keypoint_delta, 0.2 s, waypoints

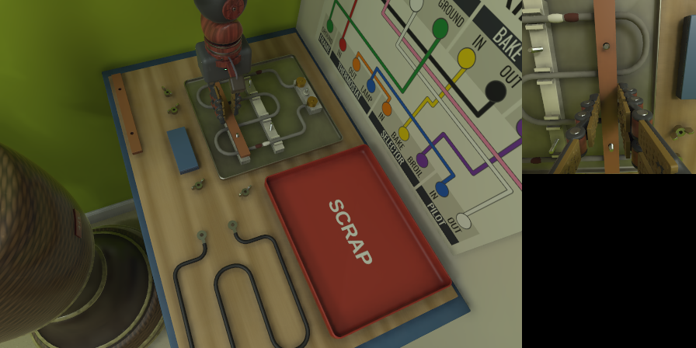R -37 590 451, 1 100 0, -93 1 -37, 21. Camera 651, 6 89 44, 100 -7 0

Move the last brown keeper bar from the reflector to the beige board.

R487470503492500496507499501
